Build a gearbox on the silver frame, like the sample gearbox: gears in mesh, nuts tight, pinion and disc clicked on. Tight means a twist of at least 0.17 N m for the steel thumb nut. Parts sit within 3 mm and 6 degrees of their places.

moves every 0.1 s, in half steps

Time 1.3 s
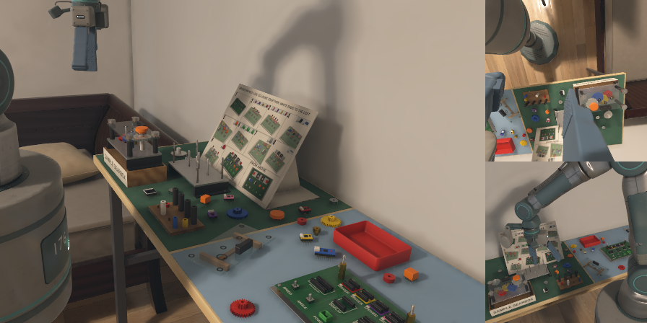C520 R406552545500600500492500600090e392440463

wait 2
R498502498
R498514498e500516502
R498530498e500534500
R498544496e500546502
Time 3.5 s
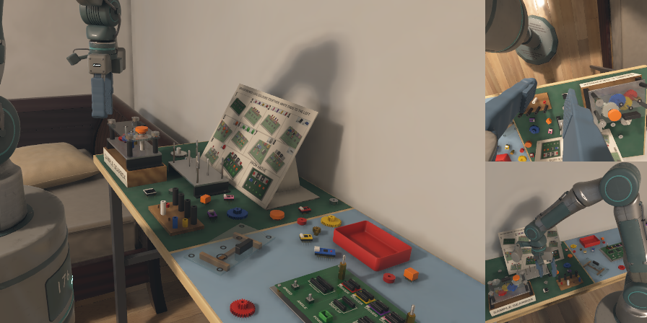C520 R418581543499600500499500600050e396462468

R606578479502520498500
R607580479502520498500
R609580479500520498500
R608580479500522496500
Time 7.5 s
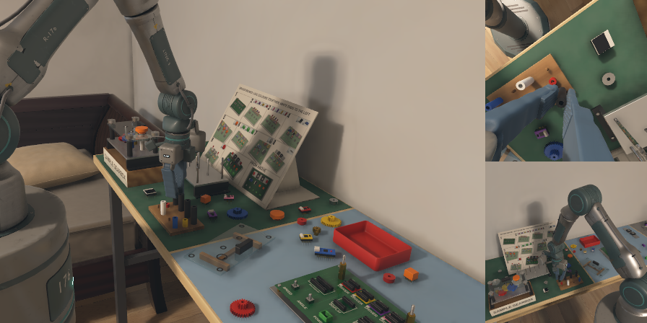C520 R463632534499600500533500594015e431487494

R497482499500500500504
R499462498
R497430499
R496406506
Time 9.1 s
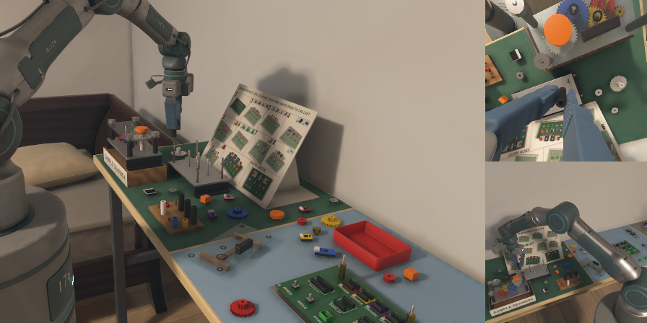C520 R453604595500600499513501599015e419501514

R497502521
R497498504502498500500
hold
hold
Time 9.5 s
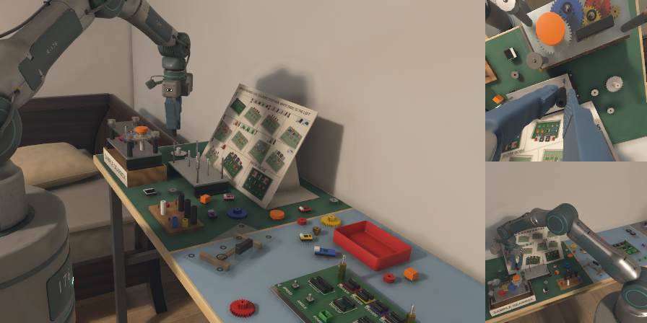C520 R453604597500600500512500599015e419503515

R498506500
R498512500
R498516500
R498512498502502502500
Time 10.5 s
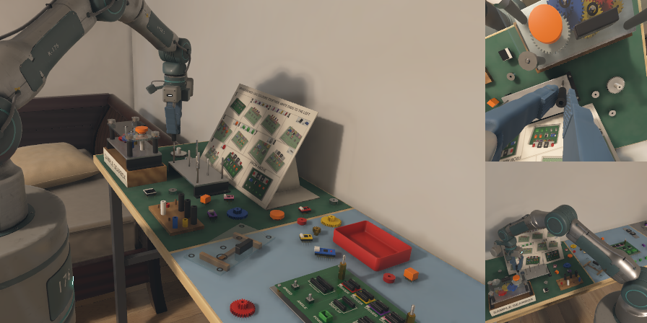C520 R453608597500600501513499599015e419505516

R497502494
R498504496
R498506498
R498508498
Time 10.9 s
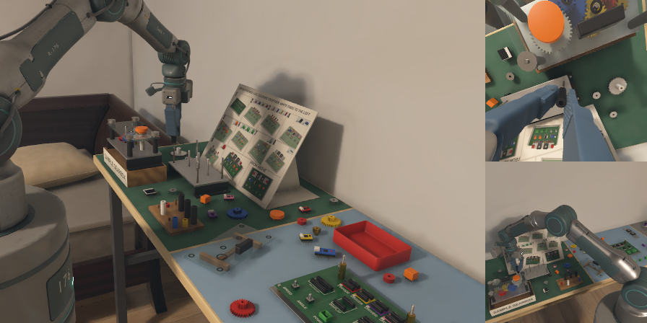C520 R453609597500600500512500599015e419505516

R498506498
hold
hold
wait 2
R500510498
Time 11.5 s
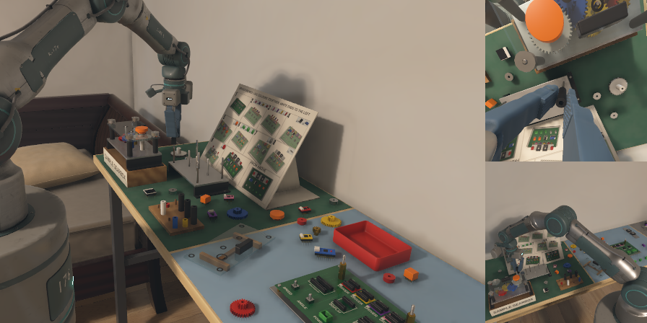C520 R453610597500600500512500599015e419505516

R500524498
R498538498
R498542498
R498550498
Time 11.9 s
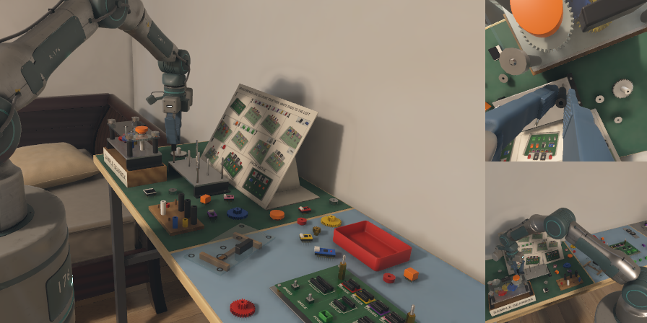C520 R453618597500600500512499599015e420509518

R500558498
R500532498
R498516496
hold
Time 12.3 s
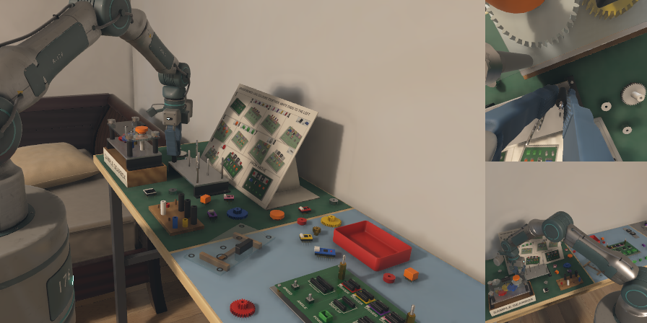C520 R453626597500600501512499599015e421513520

R498500498
hold
hold
R498496498500500500514
R500496498500500500506
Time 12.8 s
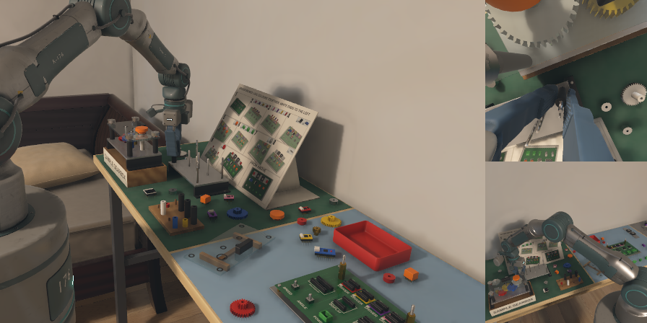C520 R453626597500600500512500599022e421513520

hold
hold
R498496498
hold
R498492500
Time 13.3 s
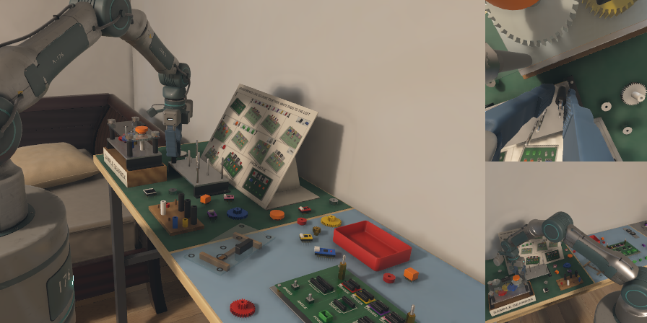C520 R453626597500600500512500599021e421513520

R498480500
R498462498
R498428496
R499406490500502500500
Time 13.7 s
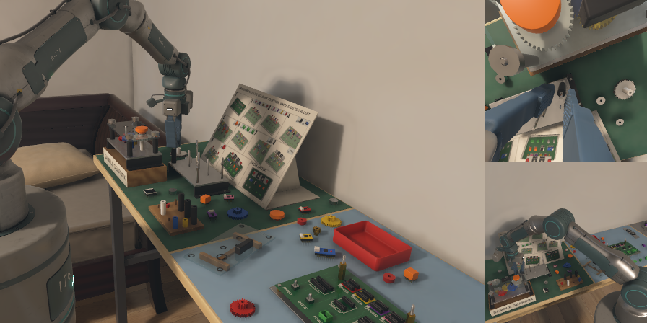C520 R453615597500600501512499599021e420509518

R509420455500510500500
R518454413500518500500
R526480383500524500500
R528492373498528500500
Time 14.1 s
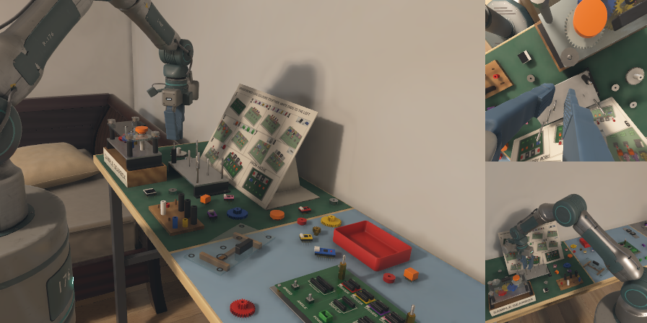C520 R457607579500600501525499597021e420494507

R528498371498528500500
R528498373498528501500
R528496372498528501500
R528498370498526501500
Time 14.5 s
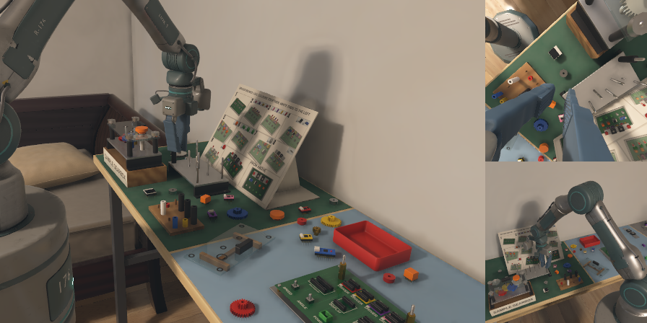C520 R463607556500600501542499591021e422482492

R527506373497528499500
R526518378497530499500
R521544399497530499500
R515564422497526499500
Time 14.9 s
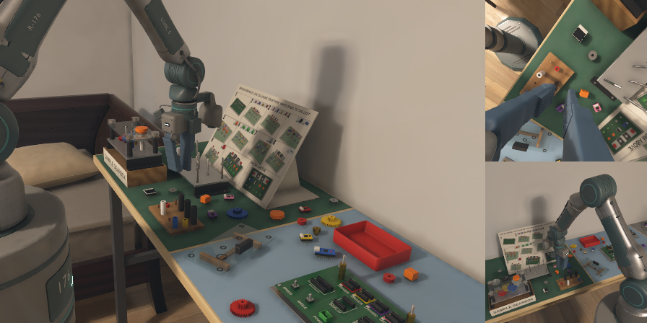C520 R468613529500600501563499578021e426476482

R508562454497520500500
R504542476497512500500
R500518492
R499504496
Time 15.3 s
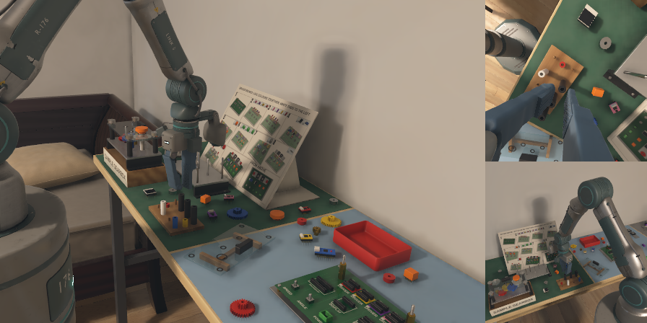C520 R470622525500600499568501573021e431480484

R499498499501500499500
hold
hold
R497508500
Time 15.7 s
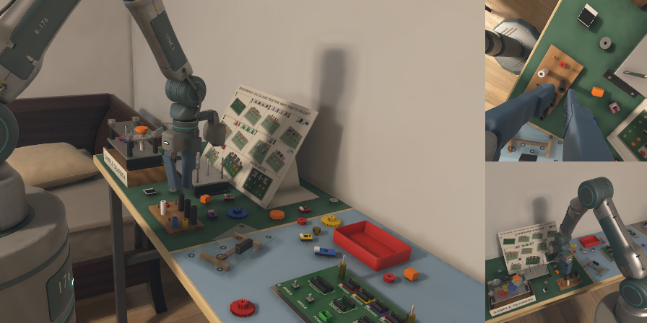C520 R470622525500600500568500573021e431480483

R497518503
R497524503
R497526500
R497526497
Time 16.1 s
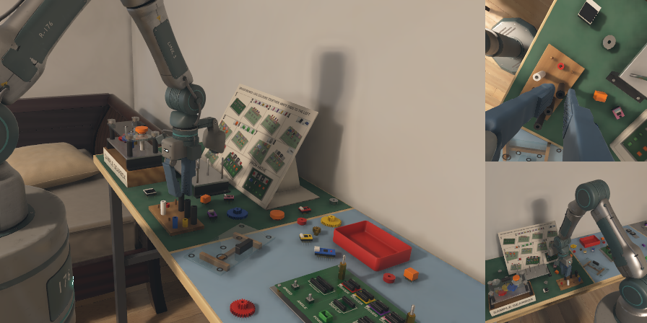C520 R469628525500600500568500573021e433483486

R497526497
R499522499
R499518499
hold
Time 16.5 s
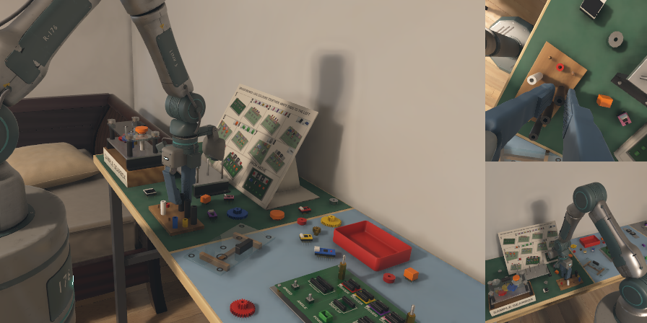C520 R469633525500600500568500573021e435486489

hold
hold
hold
R497498497500500500489
R496498496
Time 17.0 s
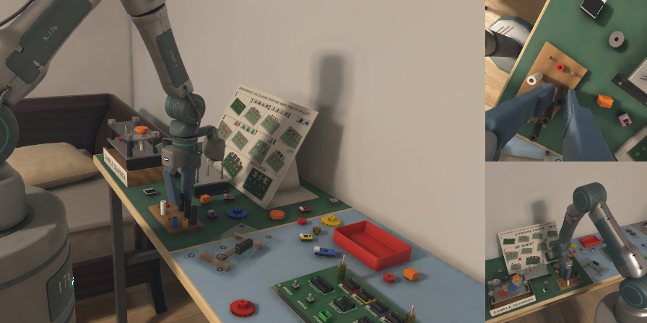C520 R469633525500600500568500573021e435486489

hold
hold
hold
R499494499500500500495
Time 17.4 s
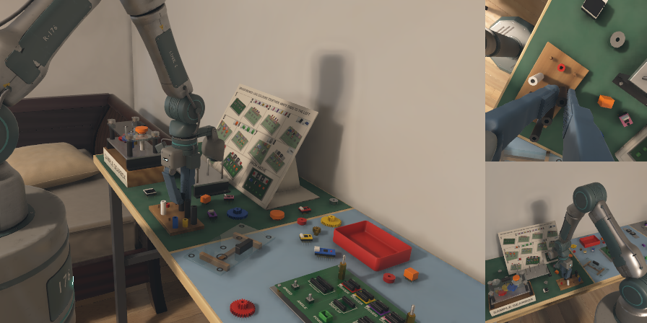C520 R469633525500600500568500573014e435486489

R497482497
R499464499
R497432500
R497408511500498500500
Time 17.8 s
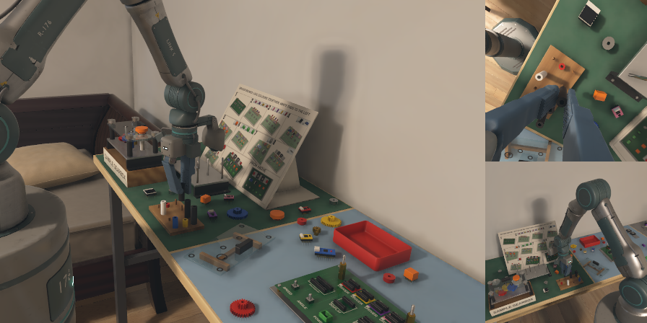C520 R469625525500600500568500573014e432482485

R488414546500486500500
R482436587499476501500
R478462616498470501500
R476476622501468502500
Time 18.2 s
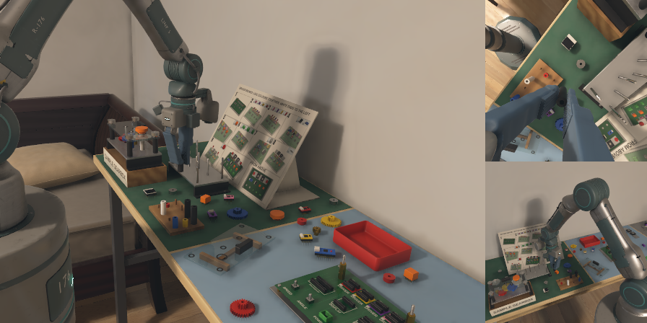C520 R465611545500600499554501584014e425480488

R474480622503466501500
R475478622503466501500
R474480624503466501500
R474482625503468501500
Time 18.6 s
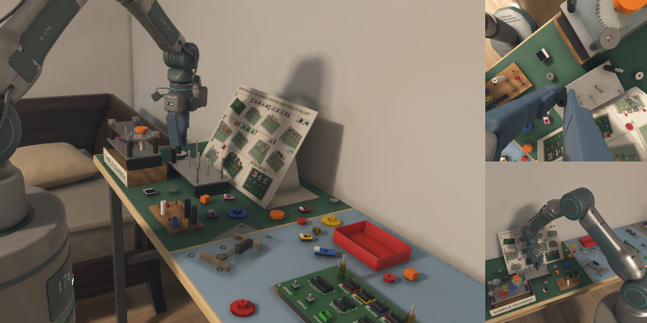C520 R460607571500600499532501595014e422488500

R475482624502468499500
R476480622502468499500
R476482615502468501500
R479484603504472501500
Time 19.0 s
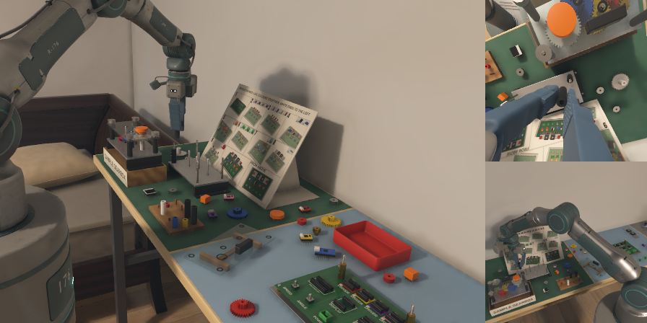C520 R456604596499600498509502600014e421503514

R484488574504480500500
R491490545502488500500
R495494520502494500500
hold
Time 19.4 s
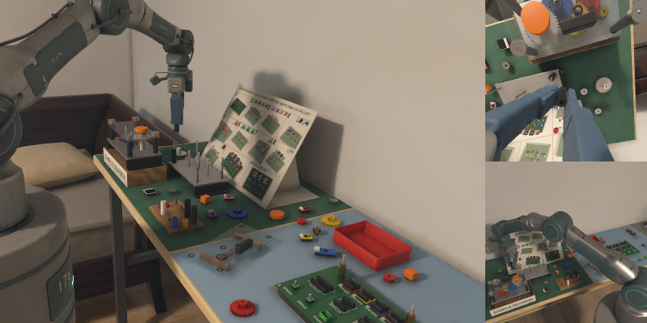C520 R454603606500600499501501600014e420512520

hold
hold
hold
B501500500
B510500500
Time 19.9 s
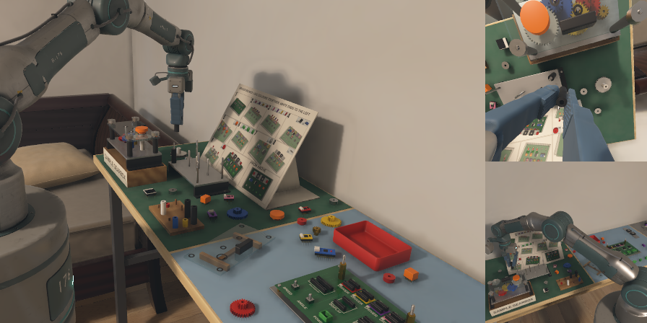C520 R454603605500600500501500600014e420512520

B524501500
B536501500
B538501500
B529501500
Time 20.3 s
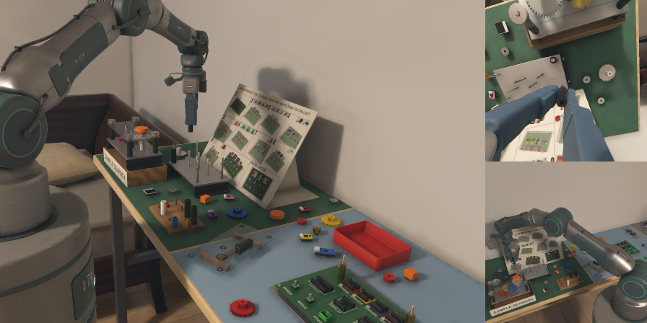C520 R468603607499600500501500600014e433513522

hold
hold
hold
hold
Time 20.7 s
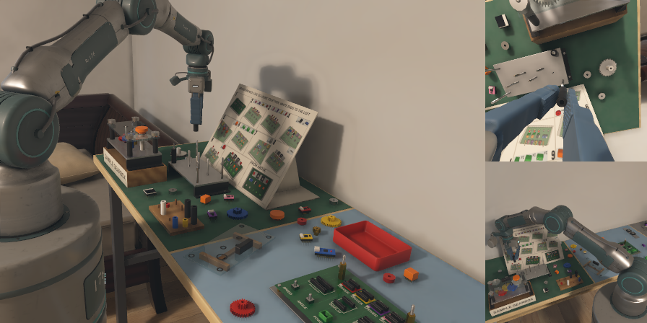C520 R469602607500600500501500600014e435512522

hold
hold
hold
R498506496
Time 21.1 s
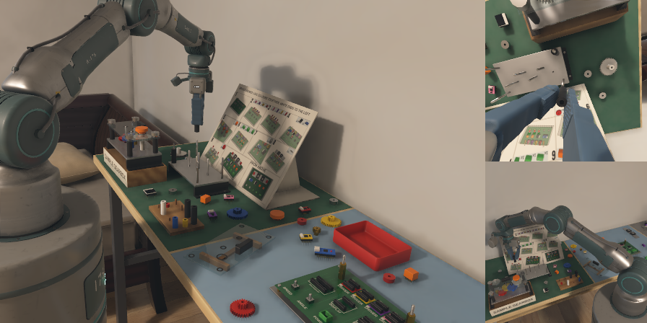C520 R470603607499600500501500600014e436512522

R500516494502500498500
R500522494
R498518496
R498510498
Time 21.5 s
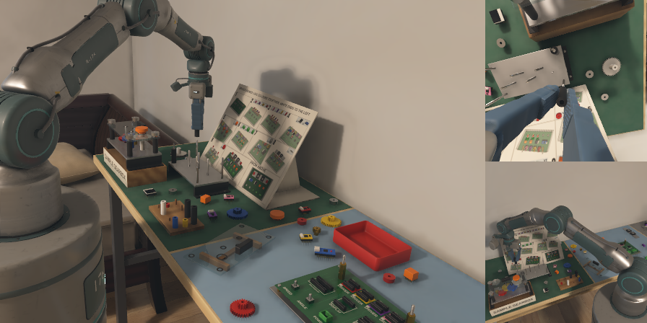C520 R470606607500600500501500600014e436513522

hold
hold
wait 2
R498500496
R498502496
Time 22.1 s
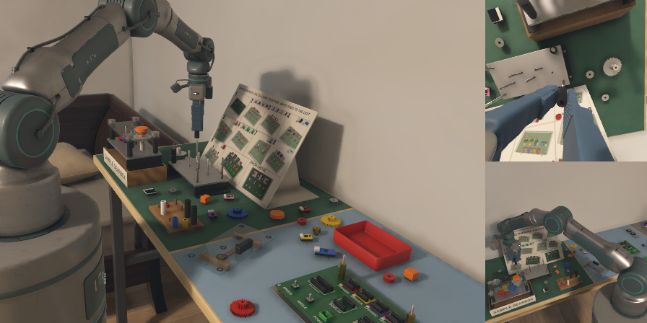C520 R470608607500600500501500600014e436513522

R498506498
R498506498
R498506498500502498500
R498506496
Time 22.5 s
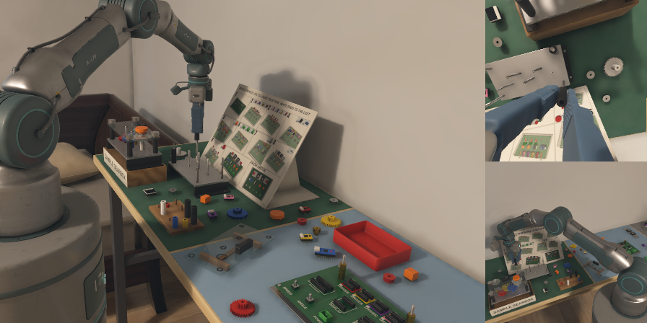C520 R470609607500600500501500600014e436514523

R498504496
hold
hold
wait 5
R498510496
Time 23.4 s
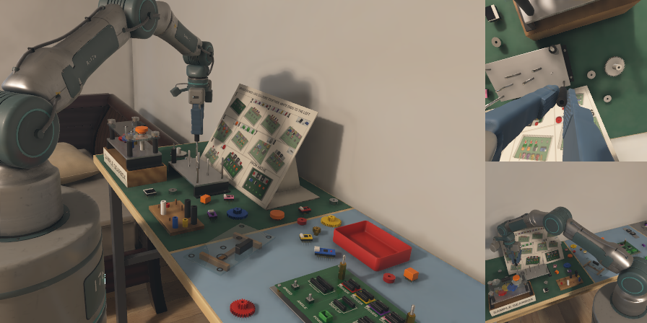C520 R470610607501600500502500600014e436514523

R498524496
R498538498
R498542498500498500500
R498544498
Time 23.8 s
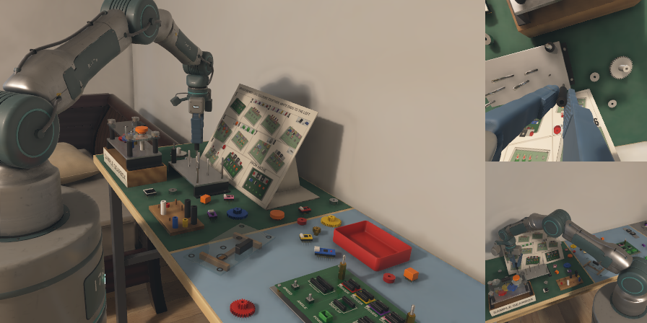C520 R470619607501600500501500600014e436517524

R500542498
R500532498
R498518498
R498506498
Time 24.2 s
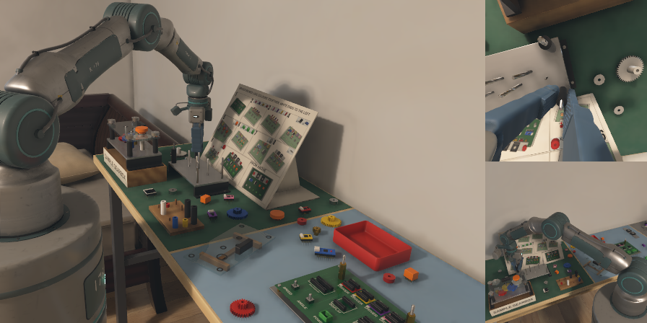C520 R470626607501600501501499600014e437521526

hold
hold
R498496498500500502515
R498496498500500502507
hold
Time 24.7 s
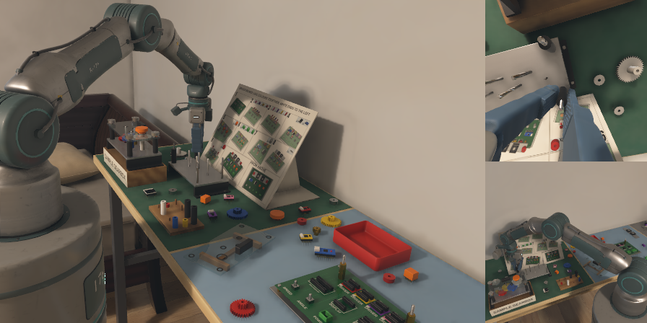C520 R471626607500600500501500600015e437521526

hold
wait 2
R498494498
R498480498
R498462498
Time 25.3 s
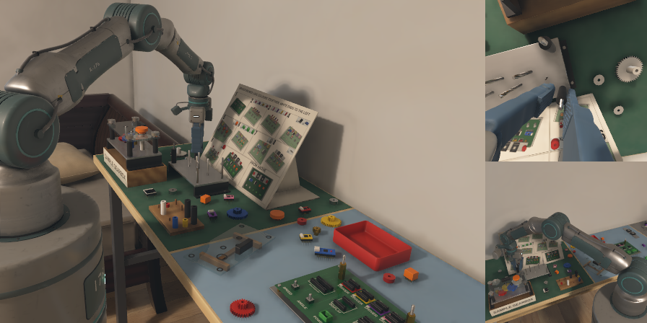C520 R470625607500600500501500600021e437521526

R498432496
R500412484
R502422446500506500500
R503452404500512500500
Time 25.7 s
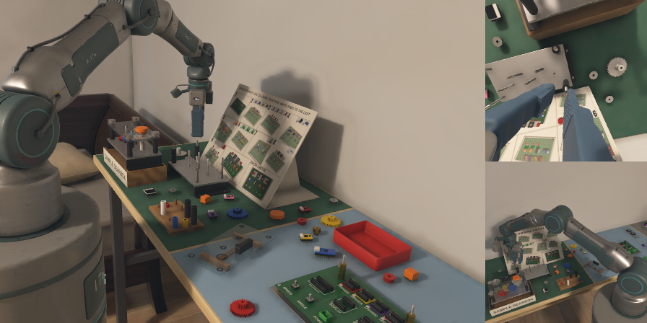C520 R471610603500600501503499600021e436509520

R503476380500516500500
R504490374498516500500
R504498373498516500500
R504500373498516500500
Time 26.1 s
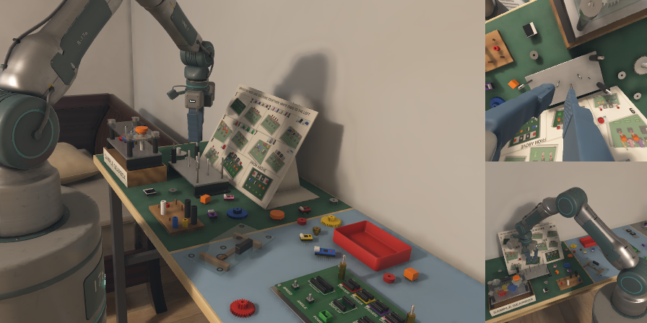C520 R472607577501600501514499599021e436490505

R504498370498516500500
R505498371498516500500
R503504373498516500500
R504512374496516501500
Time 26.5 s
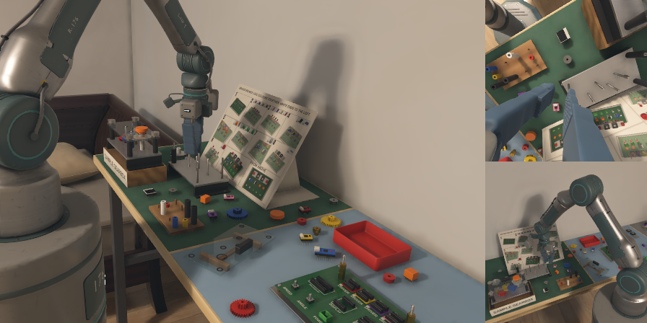C520 R473608551500600502526498597021e435478491

R503524375496518501500
R504536380498518501500
R502546392498516501500
R503550409498512501500
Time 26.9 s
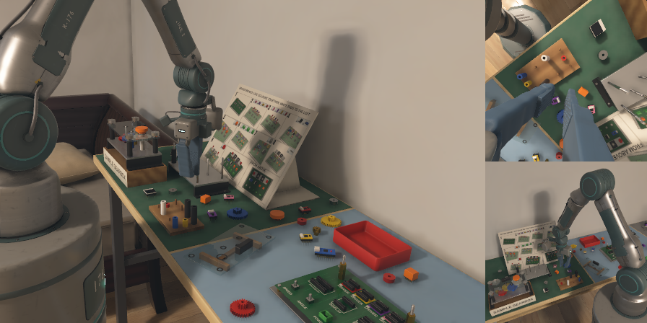C520 R474615526500600501538499593021e438474482

R502540435498510501500
R500526459
R498510481
R497502493
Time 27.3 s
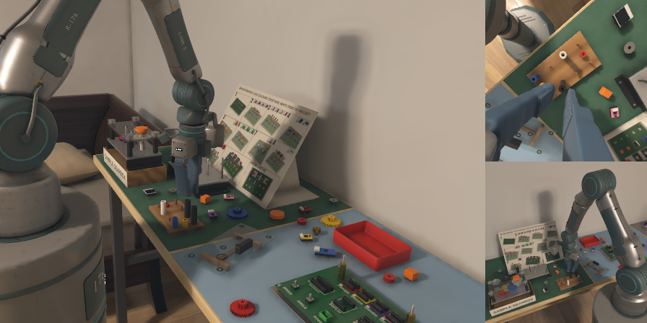C520 R474622517499600501542500591021e442475481

hold
hold
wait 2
R499498498
R500498500
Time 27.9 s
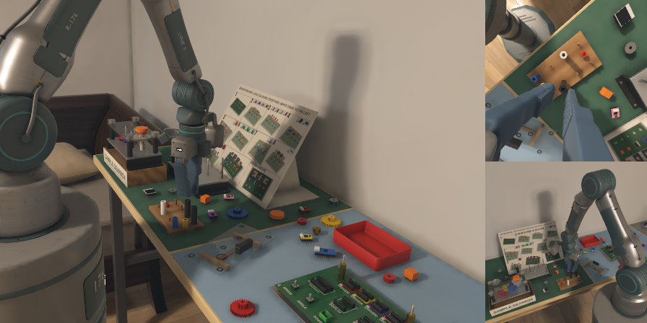C520 R474622516499600500542500591021e442475481

hold
hold
hold
R494508501499502498500
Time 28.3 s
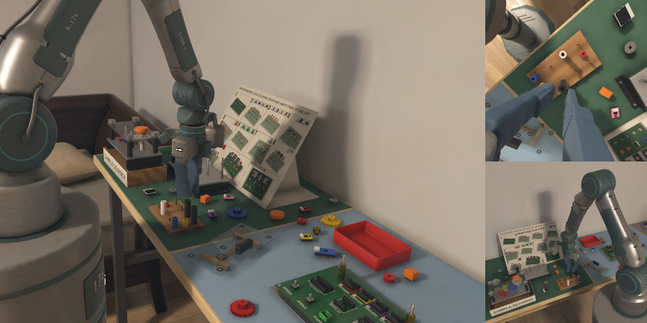C520 R474622517499600500542500591021e442475481

R492518501
R492524502
R497524499
R499526498
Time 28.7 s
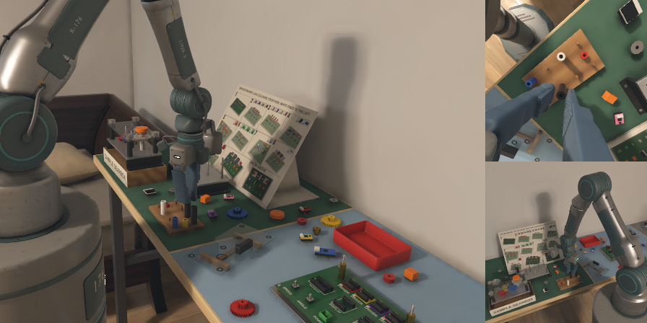C520 R473627517500600500542500591021e443478484

R499526498
R499522498
R499518498
hold
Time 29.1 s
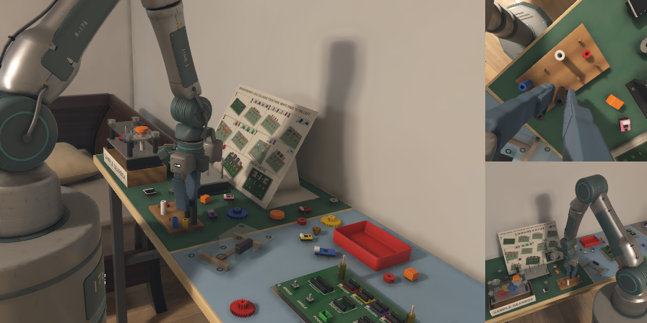C520 R473632517500600500542500591021e446481487

hold
hold
hold
R497498497500500500489
R496498495
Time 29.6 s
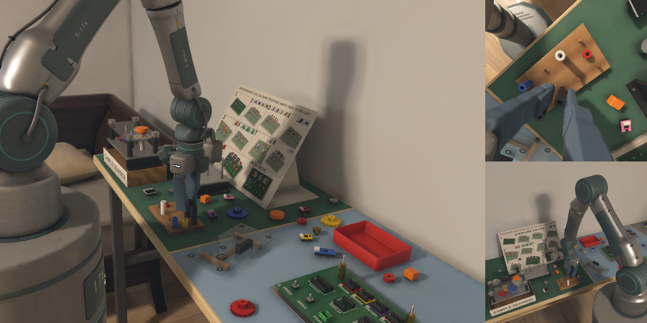C520 R473633517500600500542500591021e446481488

hold
hold
R499498498
R499496498
R499482498500500500495
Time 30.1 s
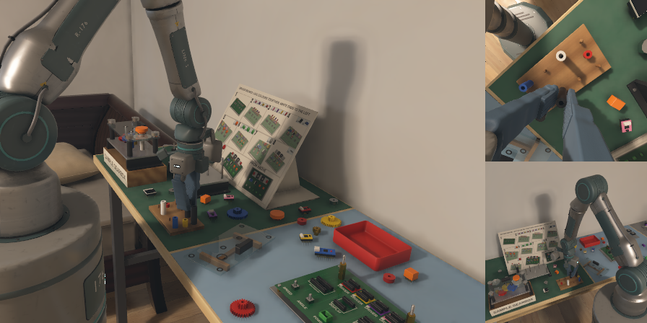C520 R473632517500600500542500591014e446481488

R499460498
R497426499502500499504
R501400506
R512398536500492500500
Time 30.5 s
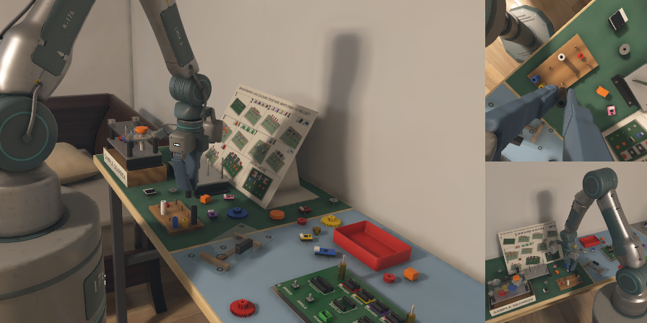C520 R474616518501600501542499591014e439473480

R527412571498484501500
R539444603498480501500
R543472618500480500500
R546492624502480499500
